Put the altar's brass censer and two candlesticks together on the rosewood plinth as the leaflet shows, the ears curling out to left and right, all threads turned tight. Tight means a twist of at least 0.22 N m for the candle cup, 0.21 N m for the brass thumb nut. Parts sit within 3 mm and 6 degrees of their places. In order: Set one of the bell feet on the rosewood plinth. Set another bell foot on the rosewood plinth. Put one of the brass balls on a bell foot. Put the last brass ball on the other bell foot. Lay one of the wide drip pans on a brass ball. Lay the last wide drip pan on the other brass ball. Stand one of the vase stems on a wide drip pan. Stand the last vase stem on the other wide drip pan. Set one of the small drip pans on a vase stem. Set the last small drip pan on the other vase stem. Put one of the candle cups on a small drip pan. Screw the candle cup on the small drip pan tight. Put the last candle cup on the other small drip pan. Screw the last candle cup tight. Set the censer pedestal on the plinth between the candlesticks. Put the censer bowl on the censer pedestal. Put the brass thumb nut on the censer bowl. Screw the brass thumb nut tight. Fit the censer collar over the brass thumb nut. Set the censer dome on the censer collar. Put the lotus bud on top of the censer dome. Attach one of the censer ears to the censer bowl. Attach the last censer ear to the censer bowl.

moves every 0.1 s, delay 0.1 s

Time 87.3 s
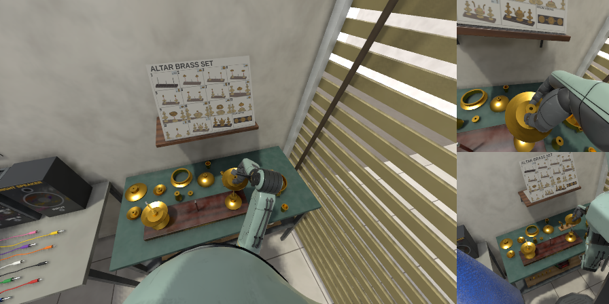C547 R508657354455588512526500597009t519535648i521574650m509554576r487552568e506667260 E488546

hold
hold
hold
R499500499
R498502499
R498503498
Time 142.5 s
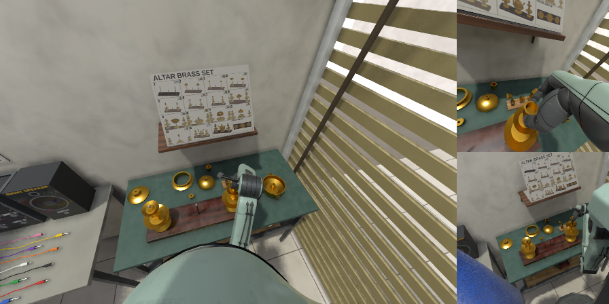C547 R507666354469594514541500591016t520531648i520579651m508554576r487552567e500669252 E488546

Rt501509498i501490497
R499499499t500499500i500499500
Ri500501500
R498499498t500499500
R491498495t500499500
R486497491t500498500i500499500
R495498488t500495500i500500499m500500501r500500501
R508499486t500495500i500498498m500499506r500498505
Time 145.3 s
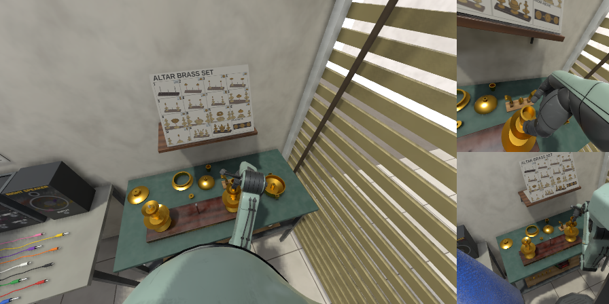C547 R508665357468594513541501591032t515518649i520586650m508553590r487548580e501668257 E488546

R486500508t506513500
R487501496t503513499
R494500479t501504500
R503499468t499498500
R510499473t498496500
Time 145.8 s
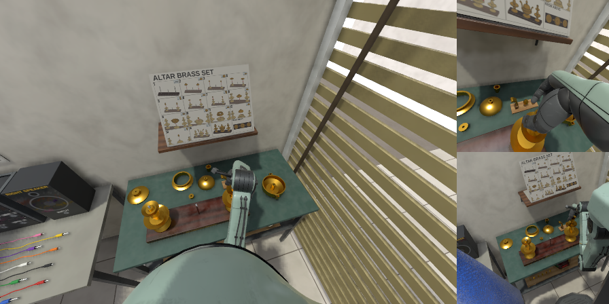C547 R502665356469594514541500591020t521530649i520586650m508553590r487548580e500669254 E488546

R515500484
R516501486i499490499
R514501484i500486499
R513500491i501484498
R513500503i502485498
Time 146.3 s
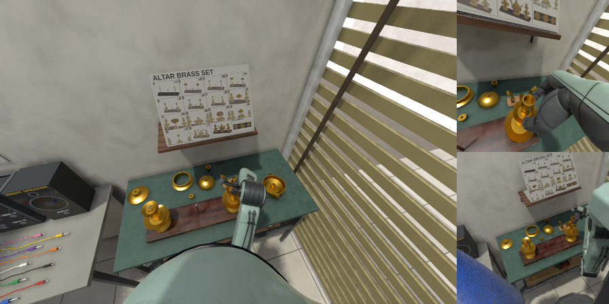C547 R509665346468594515541500591028t520526649i518594651m508553590r487548580e499669246 E488546

R506500521i501493499
R497501532i500502500
R490501527i499506501
R485500516
R484499513t504506500
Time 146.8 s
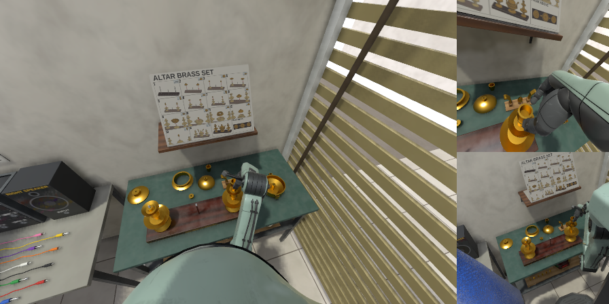C547 R510665355468594513541501591028t516521649i520583649m508553590r487548580e501668255 E488546

R485499515t506510500
R486500509t506512499
R487501497t503512499
R494500479t501505499
R503499467t499499500
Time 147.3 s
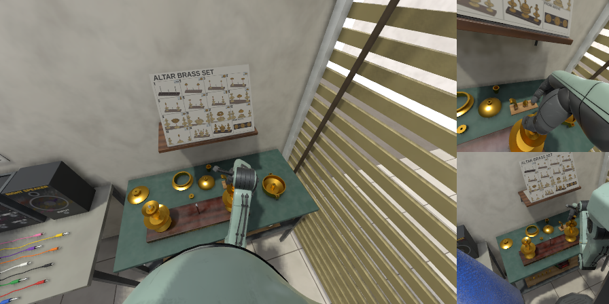C547 R502665359468594514541500591022t521528648i520586650m508553590r487548580e500668256 E488546

R511499473t498496500
R515500484
R516501486i500490499
R514501484i500486499
R513500490i501485498
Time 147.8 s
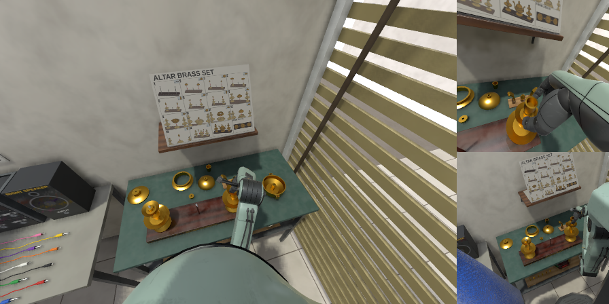C547 R507665348468594515541500591029t520526648i519596651m508553590r487548580e500669247 E488546

R512500503i502486498
R506500521i501493499
R498501533i500502501
R490501527i499505501
R485500515i499505501
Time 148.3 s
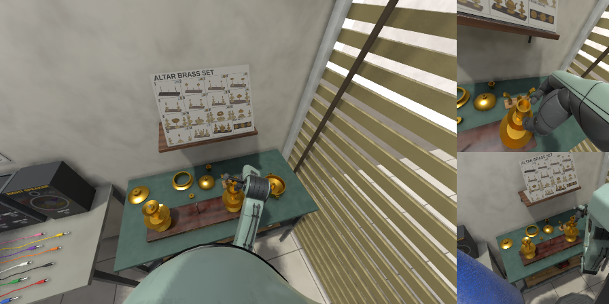C547 R512665354468594514541500591021t520526648i520581649m508553590r487548580e502669254 E488546

R484499513t504506500
R486499515t506510500
R486500509t506512500
R487501497t503512500
R494500479t501505500
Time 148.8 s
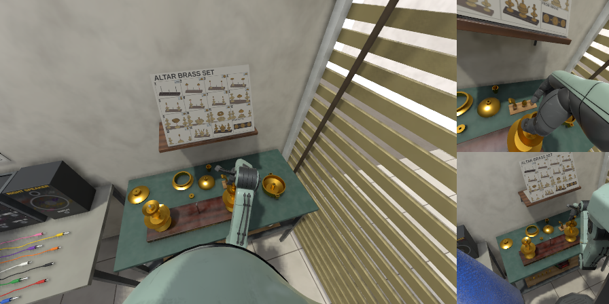C547 R504665360468594514541500591025t520525649i520586650m508553590r487548580e501668258 E488546

R503499467t499499500
R510499473t498496500
R515500484
R517501486i500490499
R514501484i500486499
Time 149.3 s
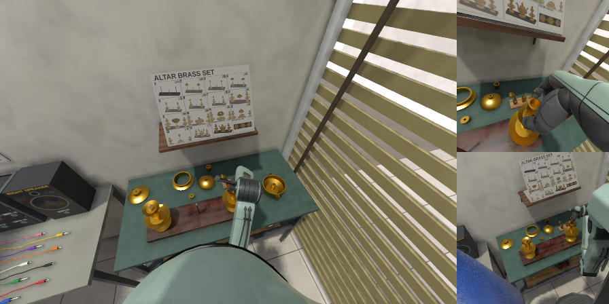C547 R506665350468594515541499591029t520527649i520597651m508553590r487548580e500669248 E488546

R513500490i501484498
R513500503i501485498
R506500522i501494499
R497501533i500503501
R490501527i499505501
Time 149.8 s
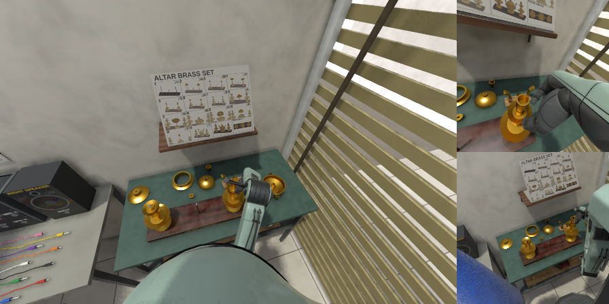C547 R512665350468594514541500591021t520526649i520580649m508553590r487548580e501669252 E488546

R485500515i499505501
R484499513t504506500
R485499515t506510499i500501500
R486500509t506512499
R487501497t503512499
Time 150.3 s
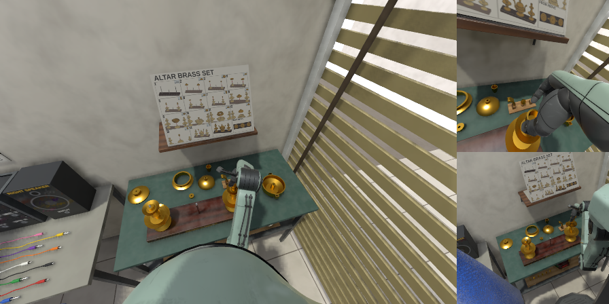C547 R505665360468594514541500591031t519519649i520586650m508553590r487548580e502668259 E488546

R494500479t501505500
R503499467t499499500
R511499473t498496500
R515500484
R516501486i499490499
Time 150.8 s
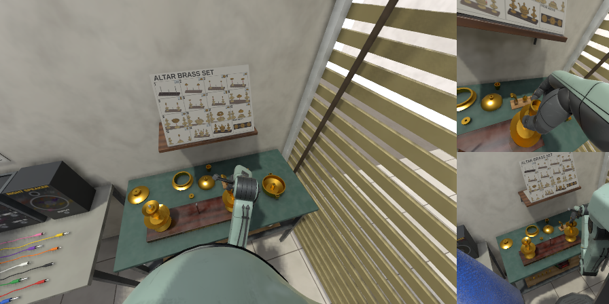C547 R504665351468594515541499591027t521528649i520595651m508553590r487548580e500669250 E488546

R514501484i499486498
R513500492i501485498
R512499503i502486498
R508500507i501494499
Ri500502500
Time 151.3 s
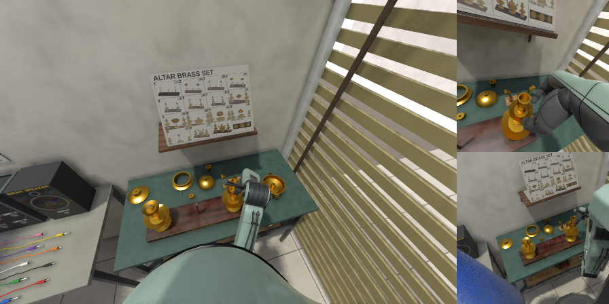C547 R512665348468594515541500591022t520526648i520582649m508553590r487548580e500669249 E488546

Ri499505501
hold
hold
hold
hold
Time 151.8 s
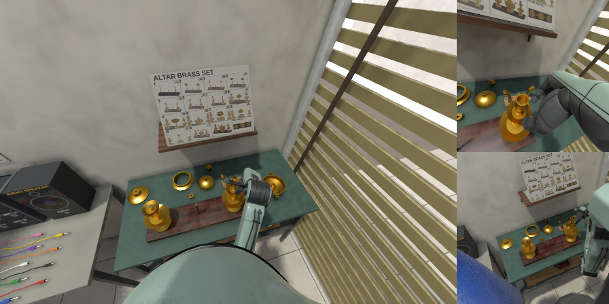C547 R513665348468594514541500591024t520526648i520585650m508553590r487548580e501669250 E488546

hold
hold
hold
R497500514
R494500528
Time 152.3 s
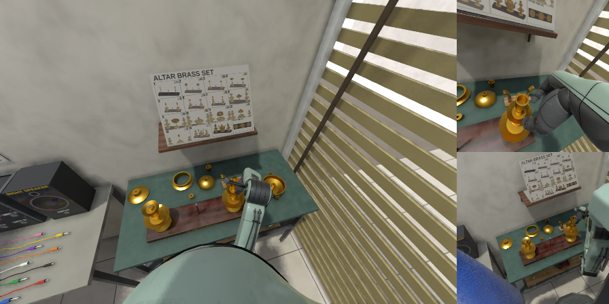C547 R513665348468594514541500591024t520526648i520585650m508553590r487548580e501669249 E488546

R489501525
R485500516
R485499514
R486500515t506510500
R486500508t505513499
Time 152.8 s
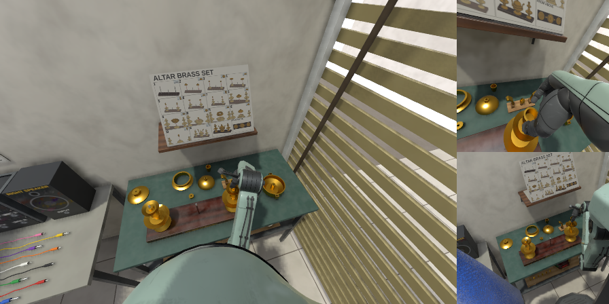C547 R507665359468594514541501591033t516517649i520586650m508553590r487548580e501668258 E488546

R487500496t503513499
R494500479t500504499
R503500468t499498500
R511499473
R515500484t499497501
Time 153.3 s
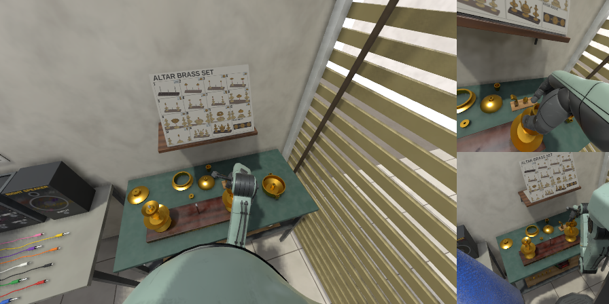C547 R503665353468594515541500591021t521529648i520586650m508553590r487548580e499669251 E488546

R516501486i500490499
R514501484t499499500i500486499
R513500490i501485499
R512500503i501486499
R505500521i501494499
